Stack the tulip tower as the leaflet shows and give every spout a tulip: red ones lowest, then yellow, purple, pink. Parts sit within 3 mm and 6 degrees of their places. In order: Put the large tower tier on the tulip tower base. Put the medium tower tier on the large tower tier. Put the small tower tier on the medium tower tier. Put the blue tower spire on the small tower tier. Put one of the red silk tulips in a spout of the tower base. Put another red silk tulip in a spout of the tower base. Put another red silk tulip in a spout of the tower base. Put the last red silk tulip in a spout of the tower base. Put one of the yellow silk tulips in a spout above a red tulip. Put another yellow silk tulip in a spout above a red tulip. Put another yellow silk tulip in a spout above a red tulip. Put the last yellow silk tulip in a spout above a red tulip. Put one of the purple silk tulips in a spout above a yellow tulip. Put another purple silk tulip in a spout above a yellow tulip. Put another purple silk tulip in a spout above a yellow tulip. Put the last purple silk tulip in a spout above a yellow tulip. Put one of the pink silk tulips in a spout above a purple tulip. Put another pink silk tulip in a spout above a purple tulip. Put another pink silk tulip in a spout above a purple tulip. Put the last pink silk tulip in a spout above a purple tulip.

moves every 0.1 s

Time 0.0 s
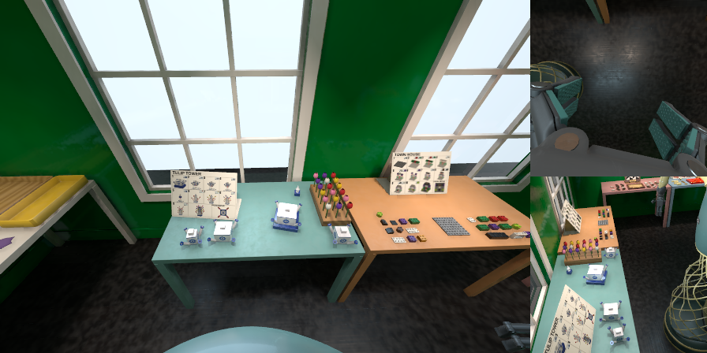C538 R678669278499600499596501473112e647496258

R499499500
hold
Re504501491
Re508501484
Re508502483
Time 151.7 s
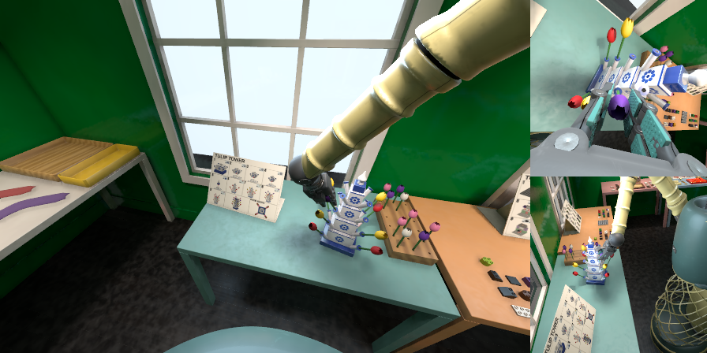C538 R558620372554579531584453474028e573479300

R503505501
hold
hold
R500500500500500500516
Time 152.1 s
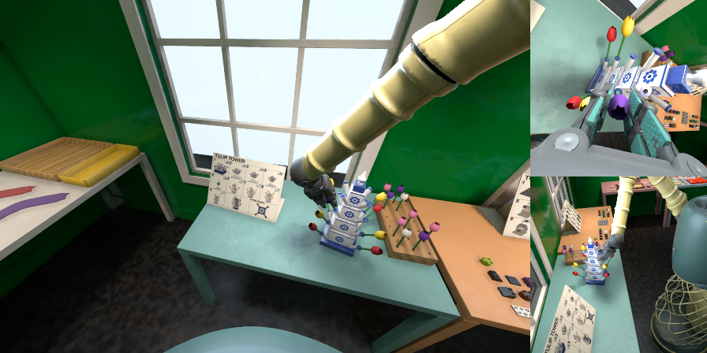C538 R559622373553578531584453474028e573479301

hold
hold
hold
R497495499
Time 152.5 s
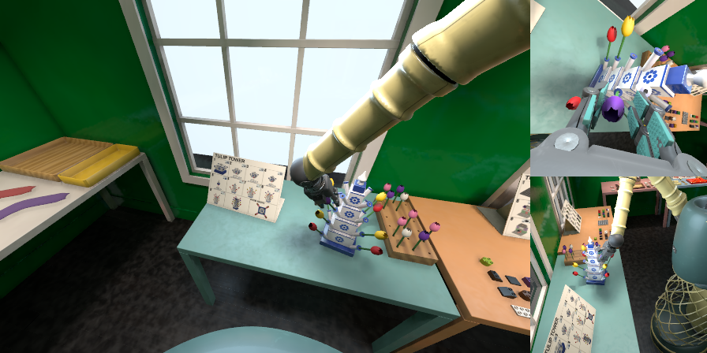C538 R559622373553579531584453474044e573479301

R491487497
R487481495
R487481495e498491489
R494481496e503492487
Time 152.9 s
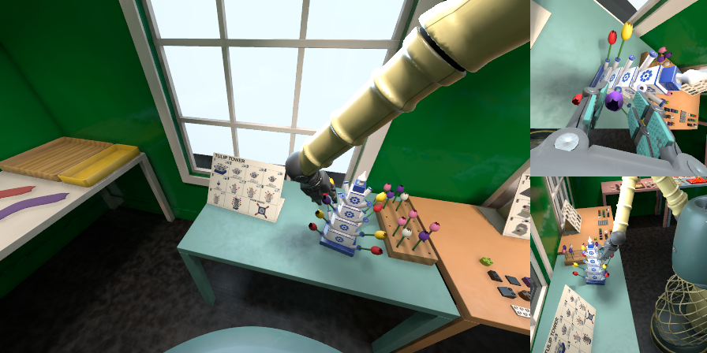C538 R555616371553578532584453474044e572476296

R504480496e510491484
R517476493500501501500e521488477
R529469490499501502500e535485467
R542470488498500504500e550489461
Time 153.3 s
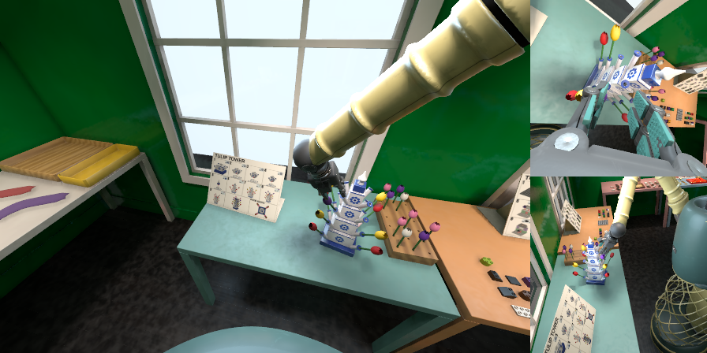C538 R561605368553579531585454474044e580470286

R552476488497500507500e563496459
R559488491497500509500e569505463
R561501494496501510500e568514470
R560512496496501509500e564522476
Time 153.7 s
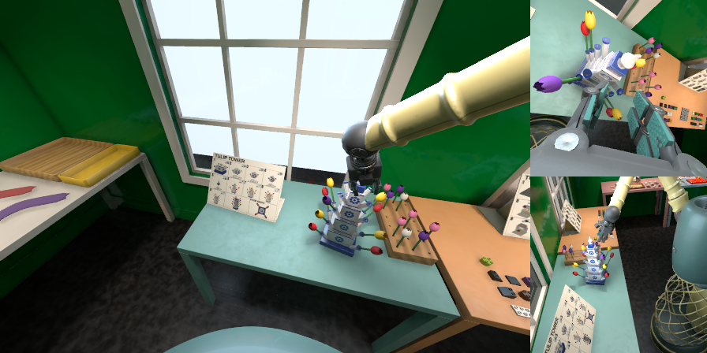C538 R585600364542587527590464475044e609472270

R559519498496501509500e561527480
R558523499496500509500e557530483
R557525499496500509500e554533483
R557527499497501510500e551536483
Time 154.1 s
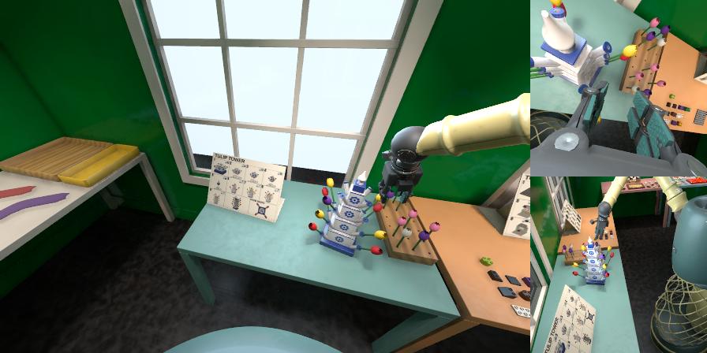C538 R610609364529593521594476477044e634485262

R557527499497501510500e548538482
R556527498496500509500e545540483
R556526497496500509500e542541482
R556527497497501509500e537541483
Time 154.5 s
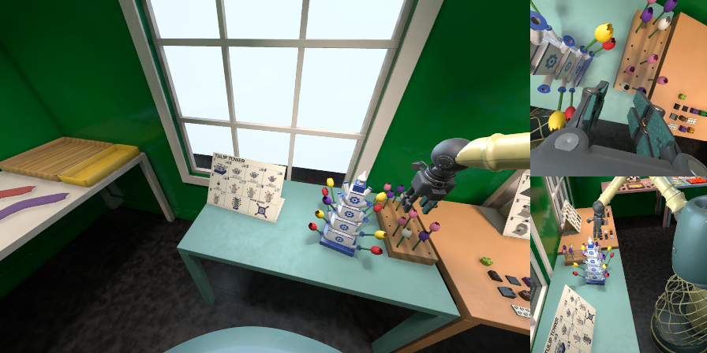C538 R635621363514598515597489478044e654503254

R555528496497501509500e533541485
R549532495497500507500e527538490
R540536496498500504500e519532497
R527537497499500502500
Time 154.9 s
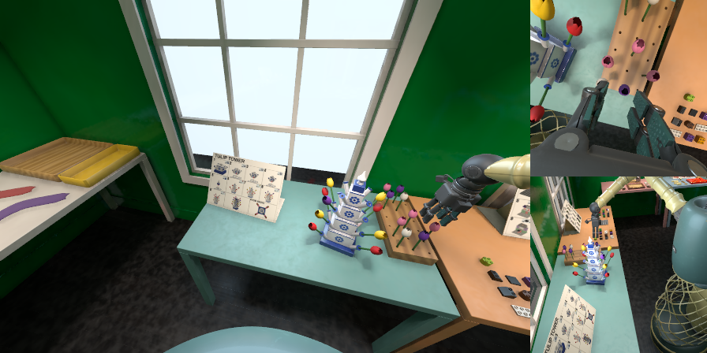C538 R656635361503599510597499477044e666519250

R512533498
R503527499
R499520500
R499512501e502506505
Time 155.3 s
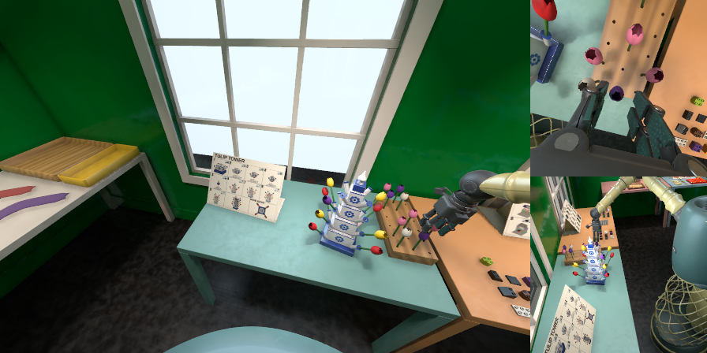C538 R660647360502599510597500477044e668524254

R499505500
hold
hold
hold
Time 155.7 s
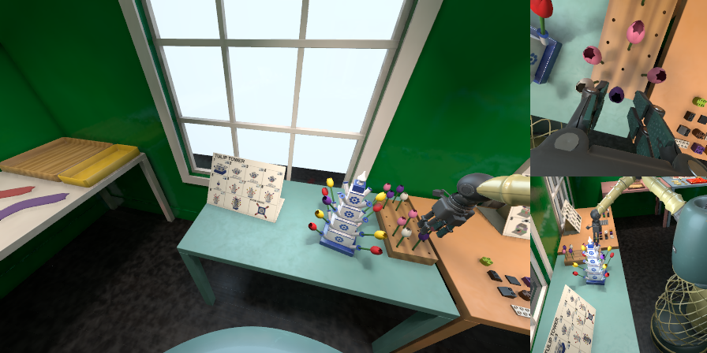C538 R660649360503599510597500477044e668526254

hold
hold
R499499500
hold
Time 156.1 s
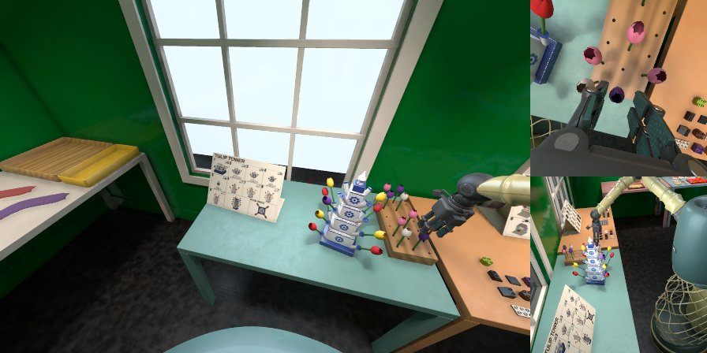C538 R660649360503599510597500477044e668526254

hold
hold
R498509500
R498519501
R498525501
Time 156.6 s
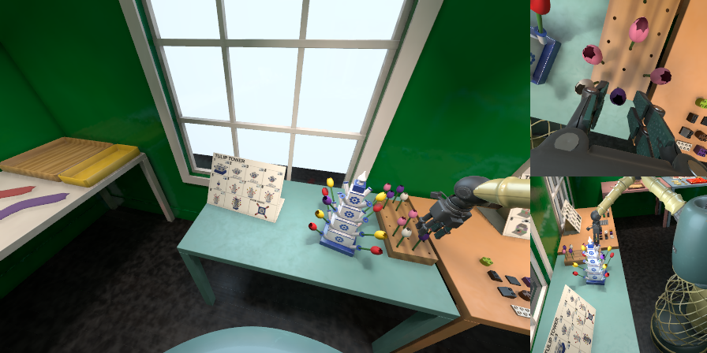C538 R660653361503599510597500477044e668527257

R499526501e501511511
R499522499
R500514499
R499506500
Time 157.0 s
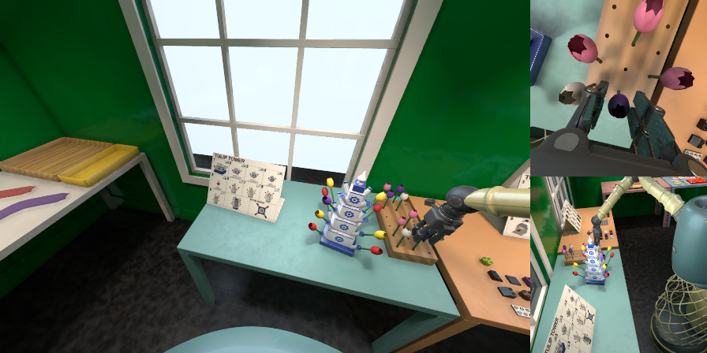C538 R659662360503599510597500477044e668530261

hold
hold
R500499500500501500481
hold
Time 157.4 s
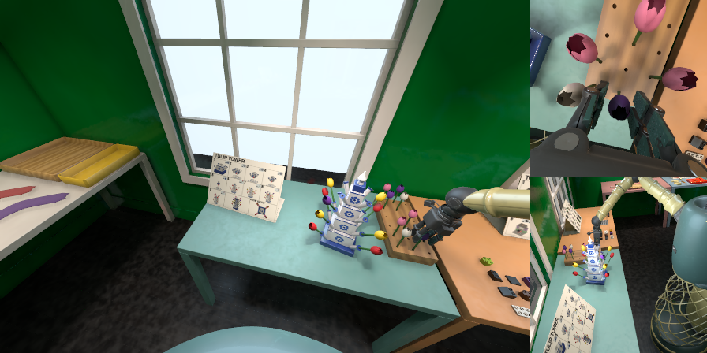C538 R659663361503599510597500477039e668530261

R499500500500500500500
R499500500
hold
hold
R499488500
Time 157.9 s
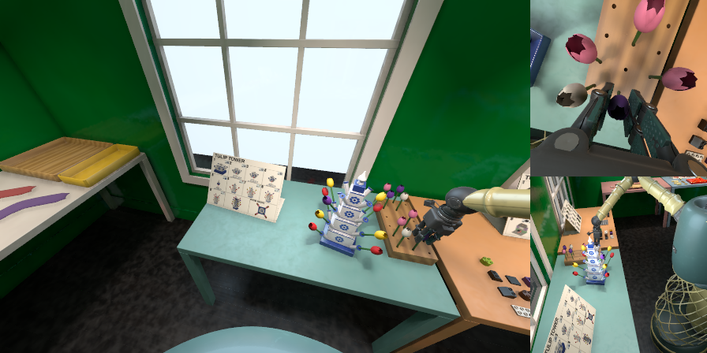C538 R659663361503599510597500477027e668530261

R499475500e501492487
R499464500
R499458501
R495449509499500500500e494481491
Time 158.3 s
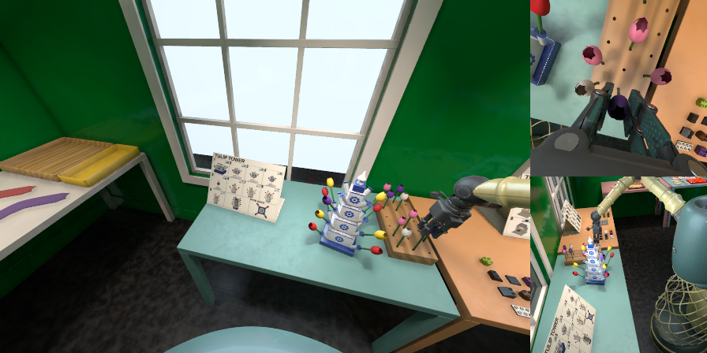C538 R659652361503599511597500477027e668525255

R490443517497500499500e489478501
R485443526494500498500e480475518
R481444532492500498500e472473532
R476447536490500497500e467474542
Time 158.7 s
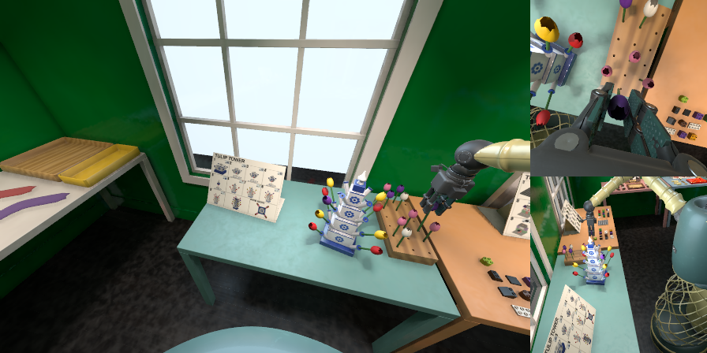C538 R654625370505600503597496477027e660515261

R472451537489500496500e463477547
R468455539489500496500e459481551
R465459540489500496500e456486552
R462462541489500496500e453490553
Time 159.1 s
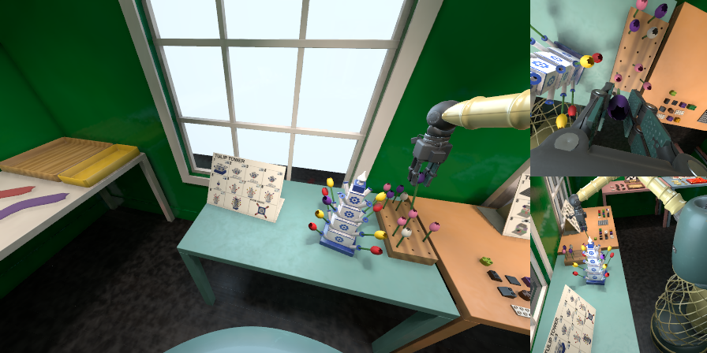C538 R641605387510599488597487478027e643507281

R458466540489500497500e451496553
R454471540489500497500e449501553
R451476539489500496500e447507553
R448483538489500496500e445513553
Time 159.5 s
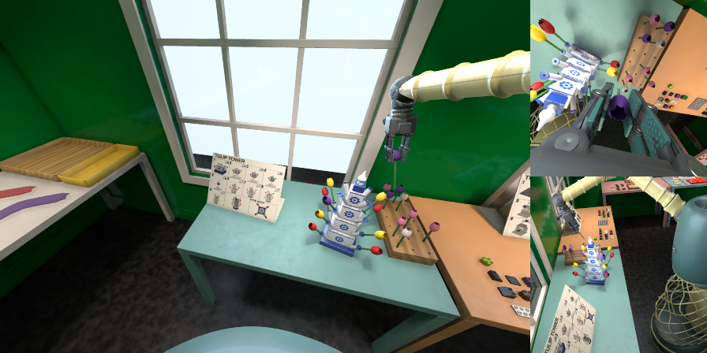C538 R622592404514595472596480481027e622507304

R446490536490500496500e444519551
R443496534491500496500e444523547
R442503533493500497500e446528543
R442511530496500498500e452529537
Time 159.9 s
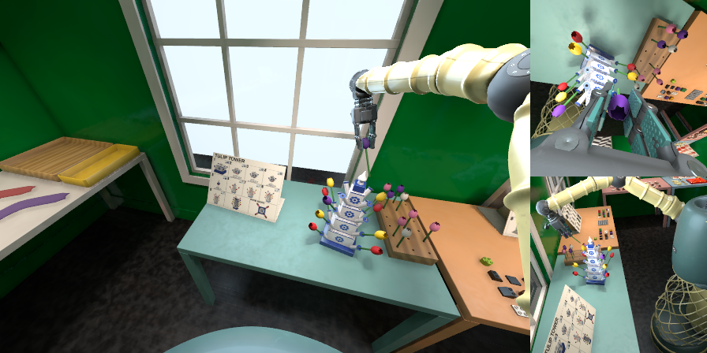C538 R598589419519589459595473484027e598516324

R444520526498500499500e458529530
R453528518
R464533510
R480531499
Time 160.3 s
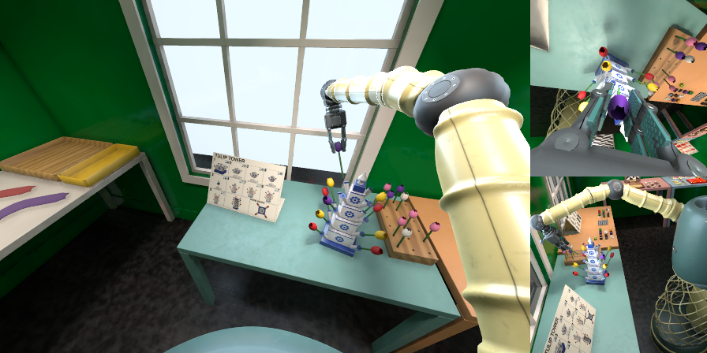C538 R578600427520588457594471484027e583527334

R494526492
R502516491
R503510493
R501506496
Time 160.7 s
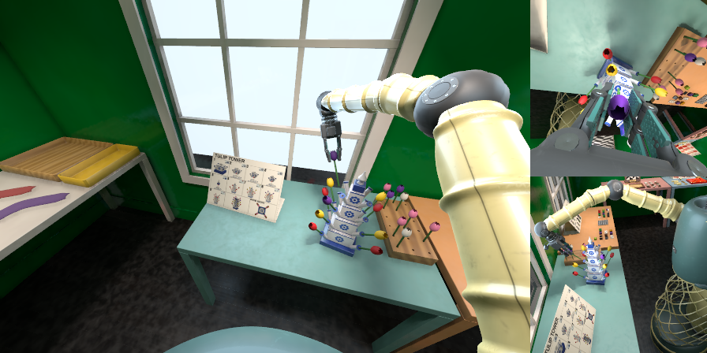C538 R576608424520588457594471484027e585526334

R500503498
R500501499
hold
hold
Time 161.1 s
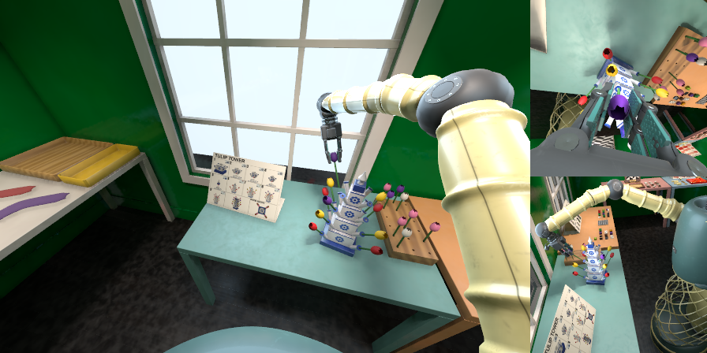C538 R576609423520588458595471484027e585526334

hold
R500502496
R501505492
R502507492e509498497
R501508493
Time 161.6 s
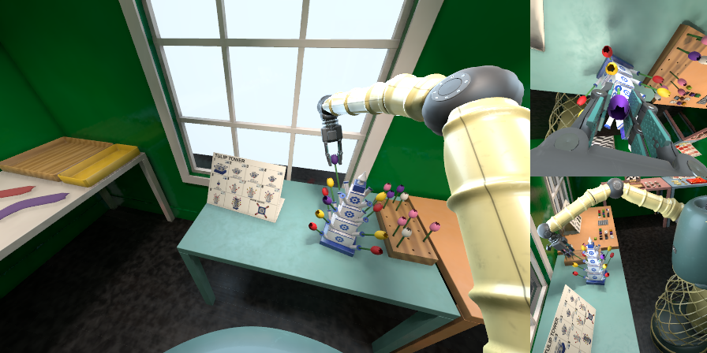C538 R577611421520588458594471484027e588525333

R501508494
R501506495
R501502497
R500501499
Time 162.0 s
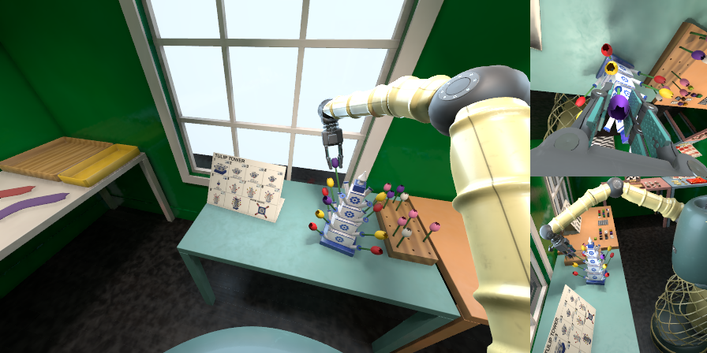C538 R577614419520588458595471484027e589525332

hold
hold
R501505496
R502511492
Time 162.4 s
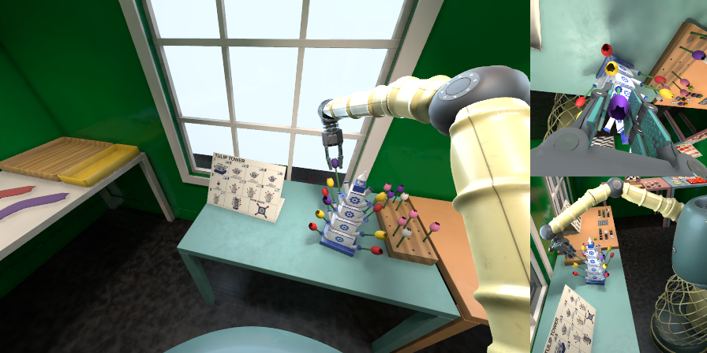C538 R577614419520588458595471484027e590525332

R504515490
R504515490
R503512491
R501509493
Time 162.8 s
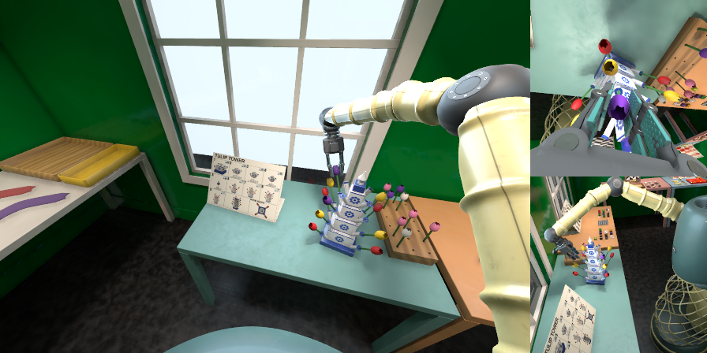C538 R579621415520588458595471484027e592524331

R501504496
hold
R500500500
hold
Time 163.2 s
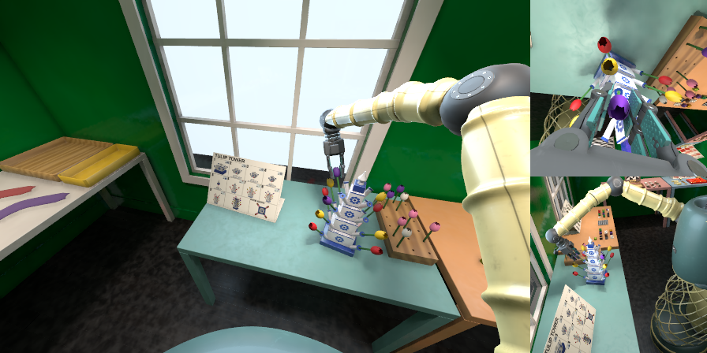C538 R579622414520588458595471484027e593524330

R499500500500500500516
hold
hold
hold
